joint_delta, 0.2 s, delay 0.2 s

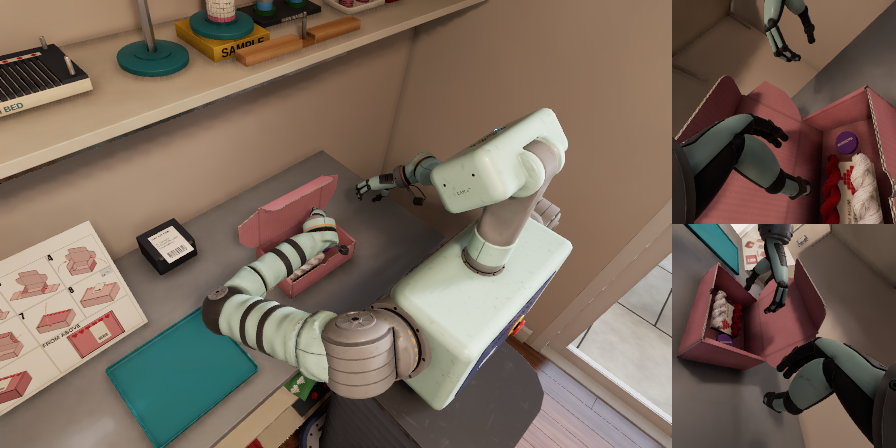R joints 8 53 -10 120 75 -61 -4, 443 -260 167, 33 3 -95, 63 74 24, 31, tips 13 18 104, 18 61 105, 3 61 105. L joints 60 28 -73 104 34 -69 67, 462 -60 141, 33 -2 -94, -64 73 -24, 58, tips 13 -4 105, 18 -74 105, 3 -75 106. Torso joints 323. Base. Camera -92 491 1017, 44 -52 -73, -68 -73 10

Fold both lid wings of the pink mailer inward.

R529527513409757542094499t500500500i500500500m500500500 L516699436595407790288501t500501500i500500500m500500500 B500500500
